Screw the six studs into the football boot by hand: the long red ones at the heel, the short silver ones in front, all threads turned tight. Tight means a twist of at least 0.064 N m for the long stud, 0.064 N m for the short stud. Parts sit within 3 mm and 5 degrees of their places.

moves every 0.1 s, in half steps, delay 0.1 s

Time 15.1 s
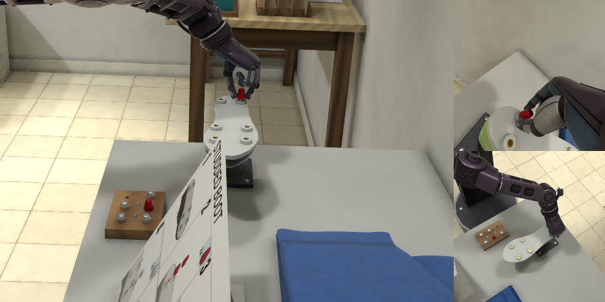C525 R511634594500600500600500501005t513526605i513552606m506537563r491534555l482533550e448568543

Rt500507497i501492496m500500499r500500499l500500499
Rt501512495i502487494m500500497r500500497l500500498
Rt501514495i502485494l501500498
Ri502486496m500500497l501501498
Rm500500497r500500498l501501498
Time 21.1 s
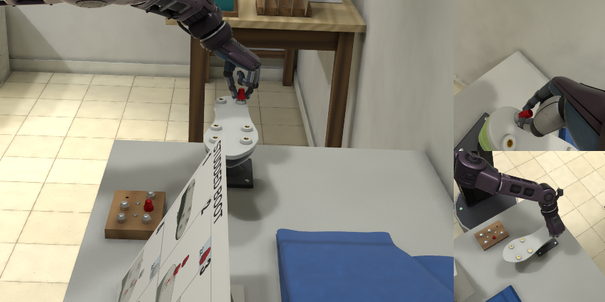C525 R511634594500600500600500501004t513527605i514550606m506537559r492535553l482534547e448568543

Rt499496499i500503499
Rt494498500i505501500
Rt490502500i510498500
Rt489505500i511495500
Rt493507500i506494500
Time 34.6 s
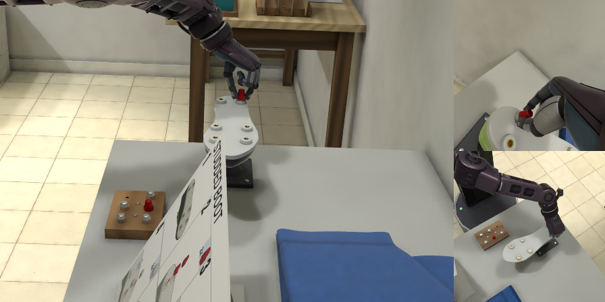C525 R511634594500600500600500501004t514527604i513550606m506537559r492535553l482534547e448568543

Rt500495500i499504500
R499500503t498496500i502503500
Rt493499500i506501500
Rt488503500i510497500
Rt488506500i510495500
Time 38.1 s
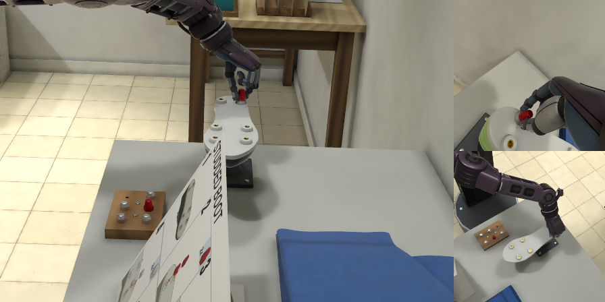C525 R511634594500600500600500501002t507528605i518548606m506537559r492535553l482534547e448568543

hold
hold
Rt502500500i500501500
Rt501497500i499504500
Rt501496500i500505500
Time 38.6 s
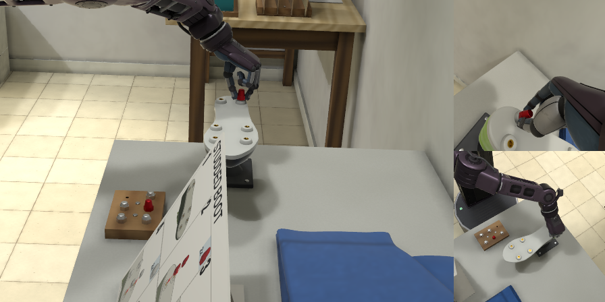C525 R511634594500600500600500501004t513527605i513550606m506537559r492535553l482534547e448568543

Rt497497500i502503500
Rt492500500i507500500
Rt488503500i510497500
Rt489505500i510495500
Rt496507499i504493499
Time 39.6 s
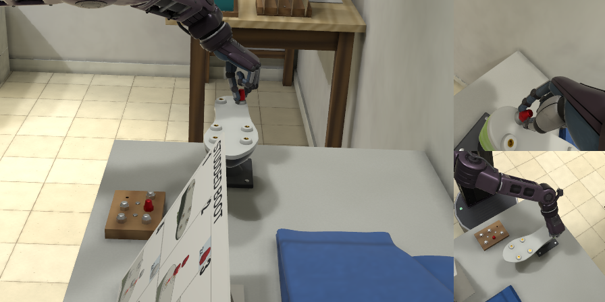C525 R511634594500600500600500501000t504531604i522545605m506537559r492535553l482534547e448568543

Rt511511496
Ri496489495
Rt510513495i496488494
Rt510514495
Rt509515494
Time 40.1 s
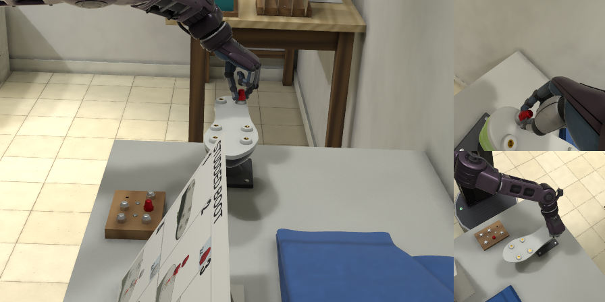C525 R511634594500600500600500501002t508528605i517549606m506537559r492535553l482534547e448568543

Rt508516494i501486495
Rt503500499i499501500
Rt502498500i498503500
Rt502496500i498505500
Rt500497500i500503500
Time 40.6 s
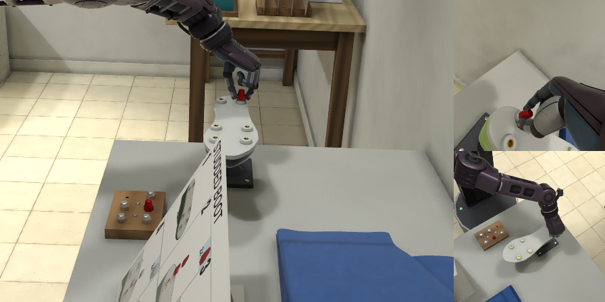C525 R511634594500600500600500501006t513526604i514552606m506537559r492535553l482534547e448568543

R498500501t494498500i505501500
Rt489502500i509498500
Rt488505500i511495500
Rt493507500i507494500
Rt502510499i500491498
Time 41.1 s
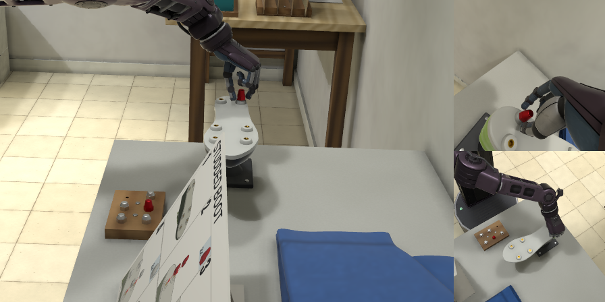C525 R511634594500600500600500501007t504525605i521553606m506537559r492535553l482534547e448568543

Rt509513498i494487496
Rt511514497i493486495
Rt512509499i495490497
Rt512509498i497490496
Rt512510497
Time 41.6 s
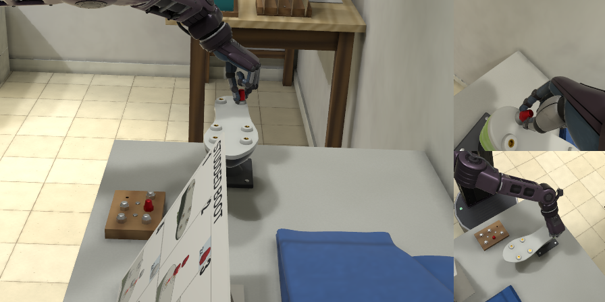C525 R511634594500600500600500501000t504530605i520547606m506537559r492535553l482534547e448568543

Rt511512496i497489495
Rt510513495i496488494
hold
Rt509515494i497486494
hold
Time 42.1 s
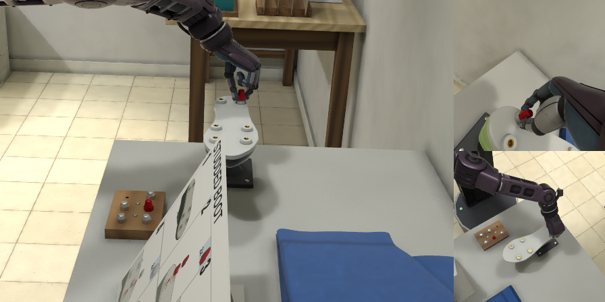C525 R511635594500600500600500501003t509528605i517549606m506537559r492535553l482534547e448568543

Ri500486495
Rt502499499i500502500
Rt501496499i499505500
Rt500496500
Rt496497500i503503500
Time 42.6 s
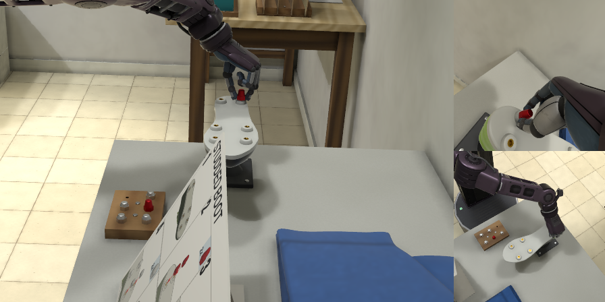C525 R511635594500600500600500501006t513526604i513552606m506537559r492535553l482534547e448568543

Rt491500500i508499500
Rt488504500i511496500
Rt491506500i509494500
Rt498508500i503493499
Rt506512499i496489497
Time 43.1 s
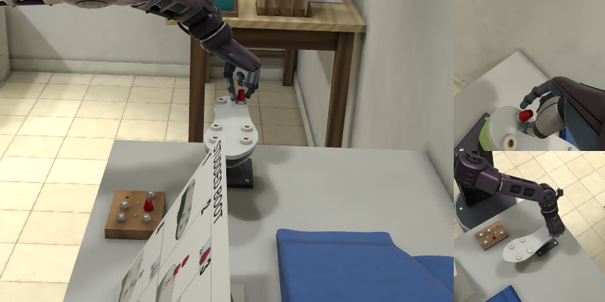C525 R511634594500600500600500501006t502526604i523551606m506537559r492535553l482534547e448568543

Rt511514497i493485495
Rt513509499i495490497
Rt512509498
Ri496490496
Rt511511496i496489495
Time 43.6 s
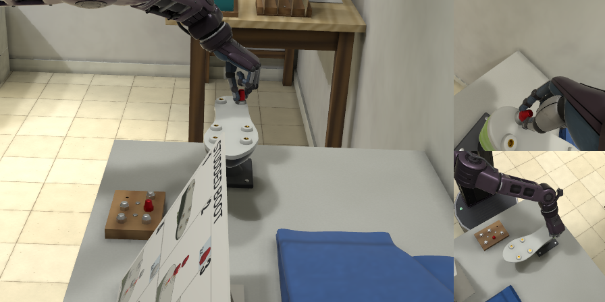C525 R511634594500600500600500501000t506530605i521547606m506537559r492535553l482534547e448568543

Rt510512495
Rt510514494i497488494
Ri497487494
Rt509515495
hold
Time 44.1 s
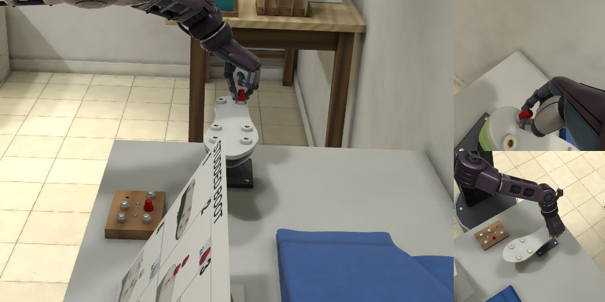C525 R511635594500600500600500501003t510527604i516549606m506537559r492535553l482534547e448568543

Rt502500499i500501500
Rt501497499i500504500
Rt500496499i499505500
Rt497497500i501503500
Rt492499500i506501500
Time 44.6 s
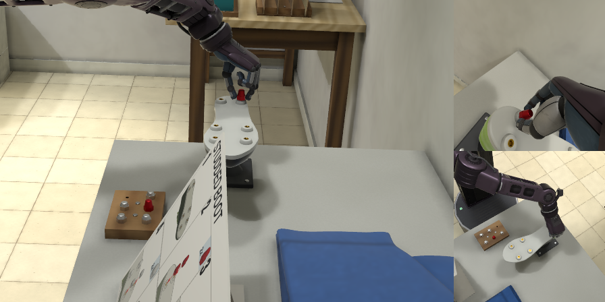C525 R511634594500600500600500501008t514525604i513553606m506537559r492535553l482534547e448568543

Rt488503500i510497500
Rt489505500i511495500
Rt495507500i505493499
Rt503510499i498490498
Rt510514498i494486496
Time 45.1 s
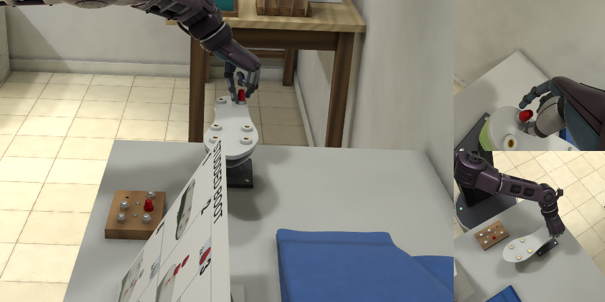C525 R511634594500600500600500501004t501527604i524550606m506537559r492535553l482534547e448568543

Rt511513498i494486496
Rt512509499i496491497
Rt512509498i496490496
Rt512510497i496490495
Ri496489495
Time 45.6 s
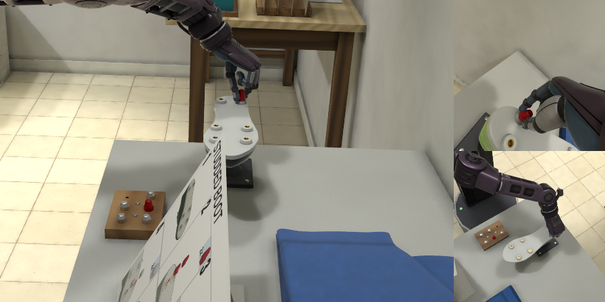C525 R511634594500600500600500501000t505530605i521546606m506537559r492535553l482534547e448568543

Rt511513495i496488494
hold
Rt510515494i497487494
hold
hold
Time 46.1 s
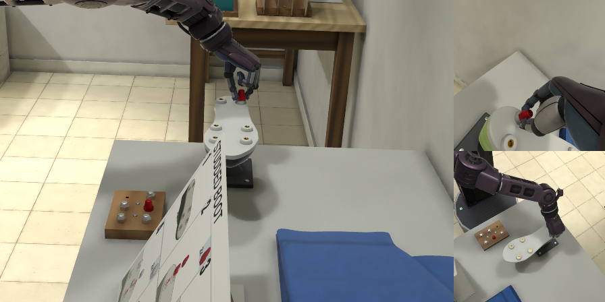C525 R511634594500600500600500501003t510528605i516549606m506537559r492535553l482534547e448568543

Rt502498499i500502500
Rt501495499i499505500
Rt499496500i500504500
Rt495498500i504502500
Rt490501500i509499500
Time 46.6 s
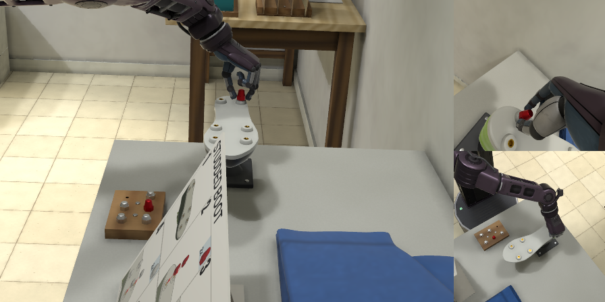C525 R511635594500600500600500501009t514524604i513554606m506537559r492535553l482534547e448568543

Rt488505500i511496500
Rt492506500i508494500
Rt499509500i501492499
Rt507512499i495488497
Rt511514497i493485495
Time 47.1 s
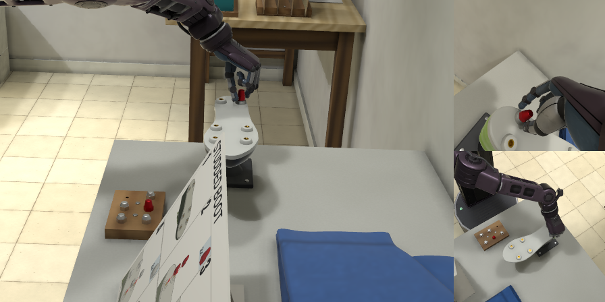C525 R511635594500600500600500501001t502529604i524549606m506537559r492535553l482534547e448568543

Rt512509499i495490497
Rt512509498
R498500501
Rt511511496i497489495
Rt511513495i497488494
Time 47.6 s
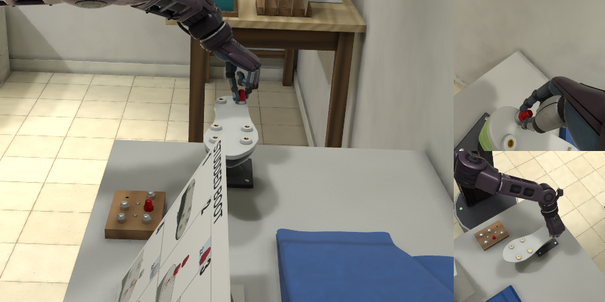C525 R511634594500600500600500501001t506529605i520548606m506537559r492535553l482534547e448568543

Ri497487494
Rt510514494
Rt509515494
hold
Rt504499500i497502500
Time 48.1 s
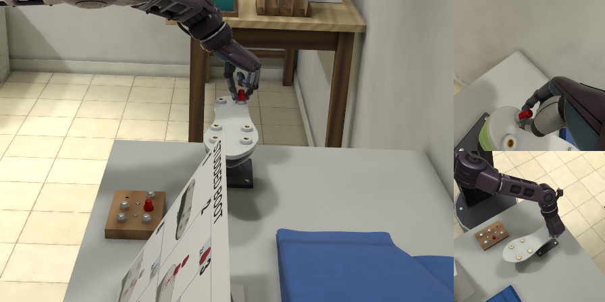C525 R511635594500600500600500501003t511527604i516549606m506537559r492535553l482534547e448568543

Rt503496500i496505500
Rt503495500i497505500
Rt498497500i501503500
Rt492500500i507500500
Rt488504500i510497500
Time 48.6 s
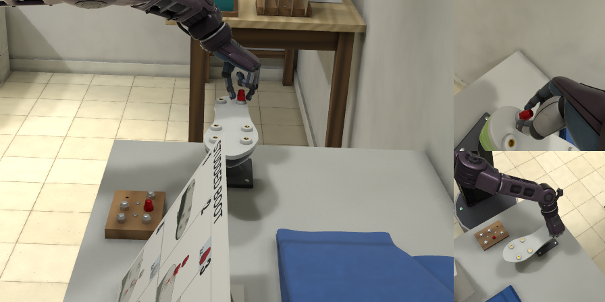C525 R511635594500600500600500501010t514523604i513554606m506537559r492535553l482534547e448568543

Rt489506500i510495500
Rt496507500i504493499
Rt505511499i498489497
Rt511514497i494485495
Rt513510498i494489496
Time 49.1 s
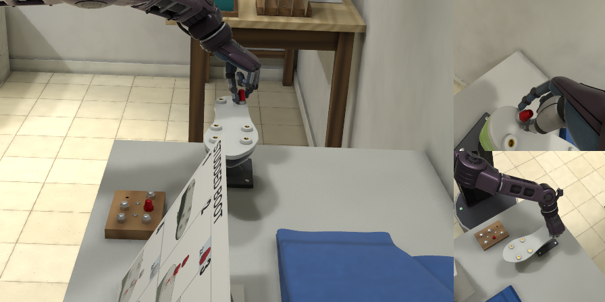C525 R511635594500600500600500501000t502530605i523547605m506537559r492535553l482534547e448568543

hold
hold
Rt511511496
Rt510513495i497489495
Rt510514495i497488495
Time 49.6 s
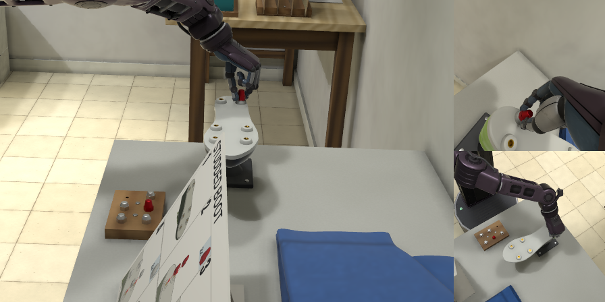C525 R511635594500600500600500501001t507528605i520548606m506537559r492535553l482534547e448568543

Ri496487494
Rt508515494
hold
Rt502500499i500501500
Rt501497499i500503500
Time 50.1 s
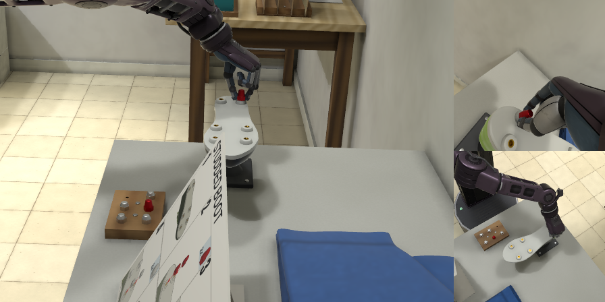C525 R511635594500600500600500501004t514527605i513550606m506537559r492535553l482534547e448568543

Rt500496500i499505500
Rt499497500i501503500
Rt493498500i505501500
Rt489502500i510498500
Rt488505500i511495500
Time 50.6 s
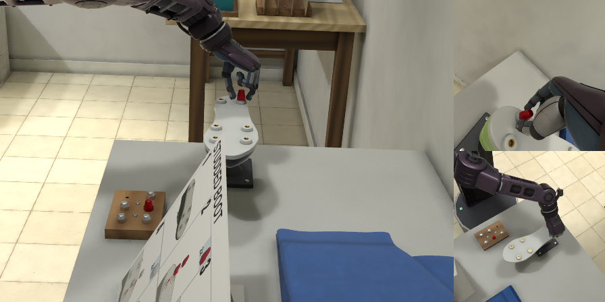C525 R511635594500600500600500501010t512523604i514554606m506537559r492535553l482534547e448568543

Rt493507500i506494500
Rt502510499i500491498
Rt509513498i495487496
Rt511514497i494486495
Rt512509499i495490497
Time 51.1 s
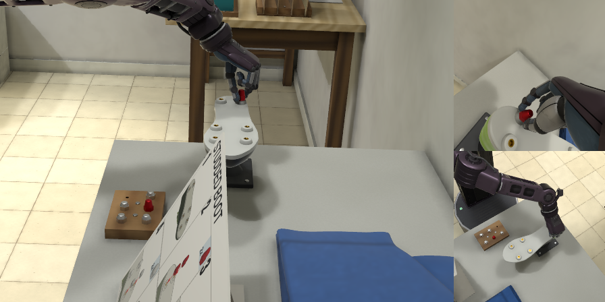C525 R511635594500600500600500501000t503531604i523546605m506537559r492535553l482534547e448568543

Rt512509498i495490496
hold
Rt511511496
Rt511513495i496488494
hold
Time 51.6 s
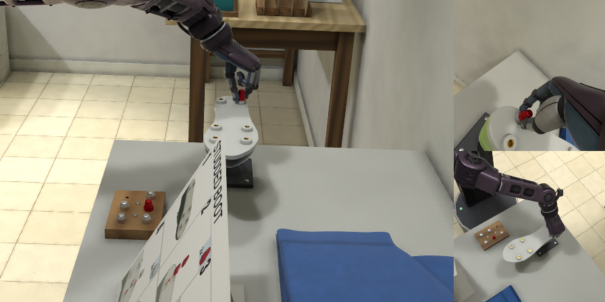C525 R511634594500600500600500501001t507529605i520547606m506537559r492535553l482534547e448568543

Rt510514494i496487494
hold
hold
Rt502499500i499502500
Rt501496500i499505500
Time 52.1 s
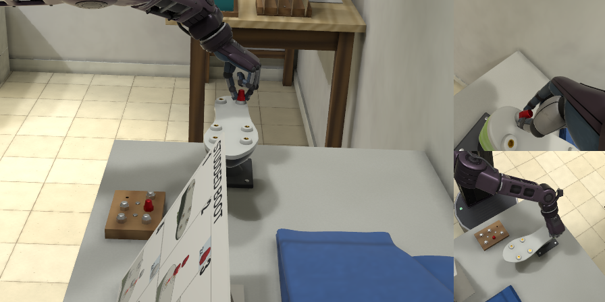C525 R511635594500600500600500501004t513527604i513550606m506537559r492535553l482534547e448568543

Rt500496500
Rt496497500i503503500
Rt491500500i508499500
Rt488504500i511496500
Rt491506500i509494500
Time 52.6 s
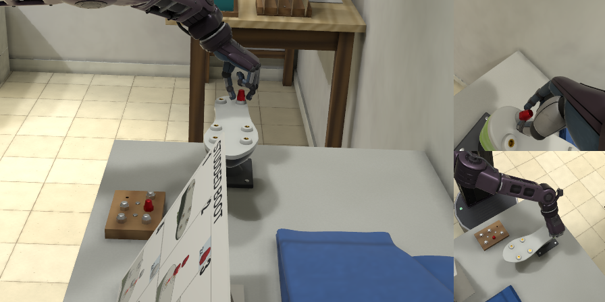C525 R511635594500600500600500501010t510523604i516555606m506537559r492535553l482534547e448568543

Rt498508499i503493499
Rt506512498i496489497
Rt510514497i493485495
Rt512509499i495490497
hold
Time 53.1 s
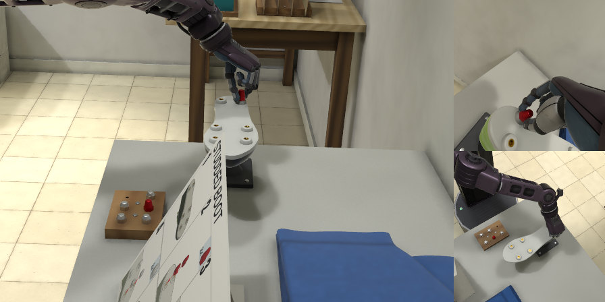C525 R511635594500600500600500501000t504531604i521546605m506537559r492535553l482534547e448568543

R498500501t512510498i497490496
Rt511511496i496489495
Rt510512496
Rt510513495i496487494
Rt509515494
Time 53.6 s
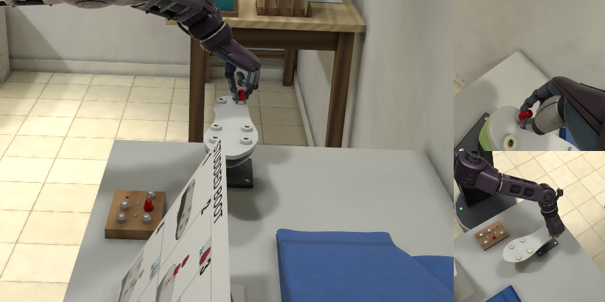C525 R511635594500600500600500501002t508528605i518549606m506537559r492535553l482534547e448568543

hold
Ri501485495
Rt502500500i500501500
Rt501497500i500503500
Rt501495500i500504500
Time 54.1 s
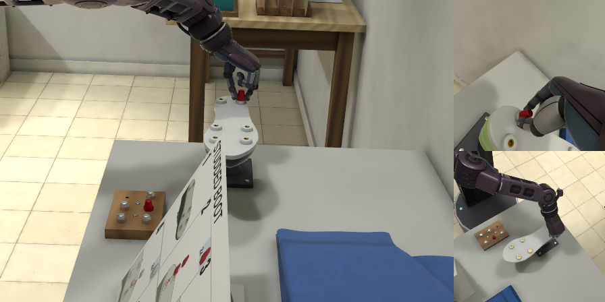C525 R511635594500600500600500501004t514527605i513551606m506537559r492535553l482534547e448568543

Rt498496500i502503500
Rt493499500i506501500
Rt489503500i510497500
Rt488506500i510495500
Rt494507499i505493499
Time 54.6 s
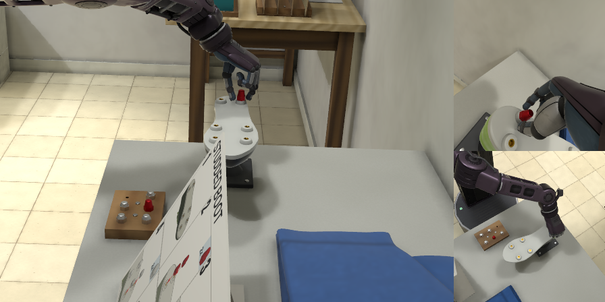C525 R511635594500600500600500501009t508524605i519554606m506537559r492535553l482534547e448568543

Rt503510499i499490498
Rt510513498i494486496
Rt511513497i494486495
Rt512509498i495490496
hold
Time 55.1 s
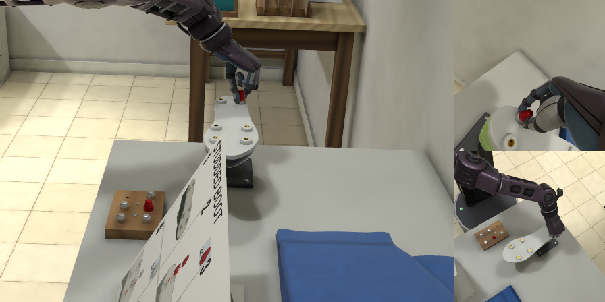C525 R511635594500600500600500501000t504531604i522545606m506537559r492535553l482534547e448568543

Rt512509497i495490495
Rt511511496i495489495
Rt511512495
Rt511514495
Ri498487495
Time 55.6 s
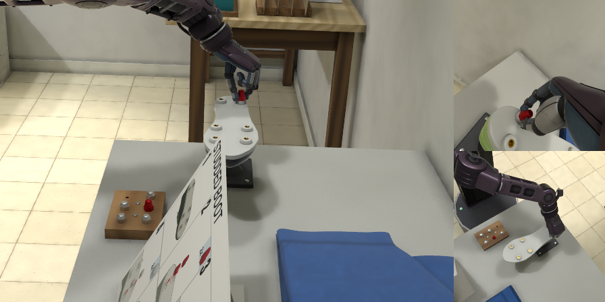C525 R511635594500600500600500501002t508528604i518548606m506537559r492535553l482534547e448568543

hold
Rt508516494
Rt503498500i496503500
Rt503495500i496505500
Rt501495499i497505499
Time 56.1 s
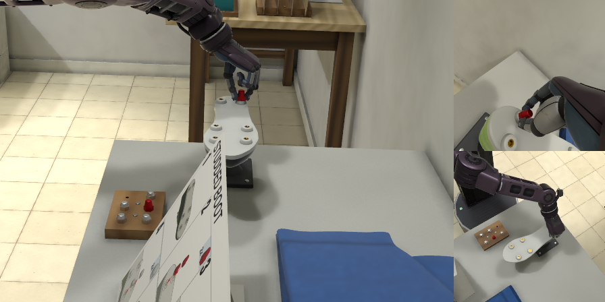C525 R511635594500600500600500501004t512527605i516550606m506537559r492535553l482534547e448568543

Rt496498499i504502499
Rt490501500i509499500
Rt488505500i511496500
Rt492506500i508494500
Rt500509500i501492499
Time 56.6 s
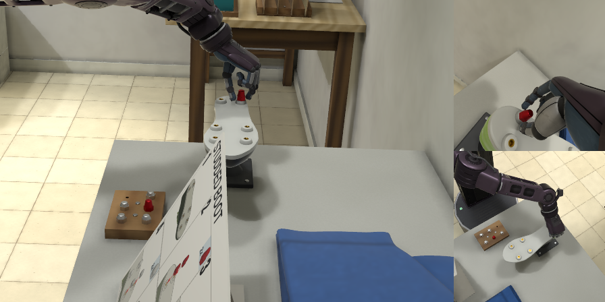C525 R511635594500600500600500501008t505524604i521553606m506537559r492535553l482534547e448568543

Rt507512499i495488497
Rt511514497i493485495
Rt512509498i495490496
Rt512509498
Rt512510497
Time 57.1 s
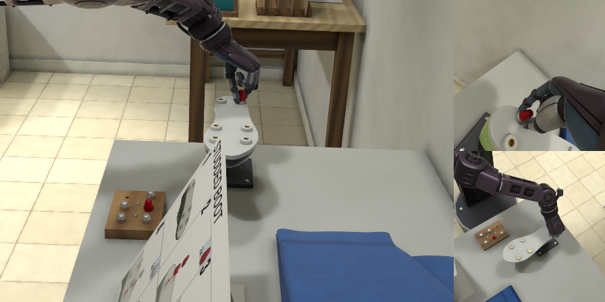C525 R511635594500600500600500501000t504531604i521546606m506537559r492535553l482534547e448568543

Ri496489495
Rt510513496
Rt510514495
Rt509515494i498486494
hold
